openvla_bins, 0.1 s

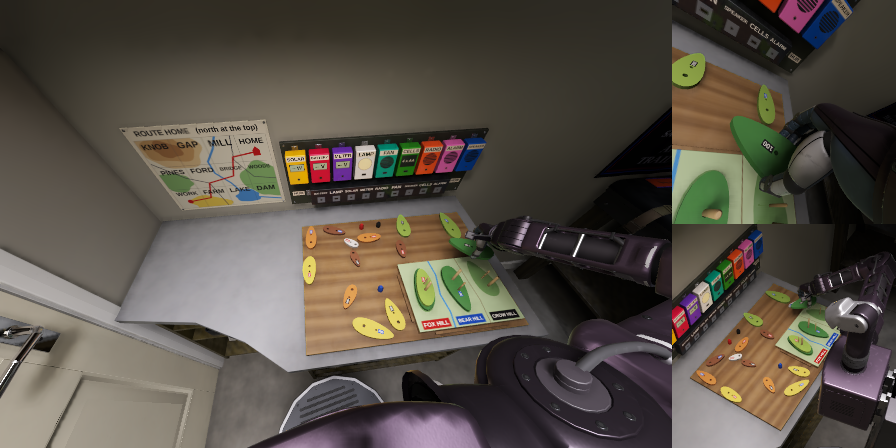R 406 66 659, 0 64 77, 40 -70 59, 51, tips 13 6 104, 18 69 105, 3 71 105, -11 70 102, -23 66 91. Base. Head -17 50. Camera 683, 0 -64 -77

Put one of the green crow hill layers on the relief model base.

132 130 124 127 137 139 116 128 128 128 128 128 128 128 128 128 128 128 128 128 128 128 128 128 128 128 128
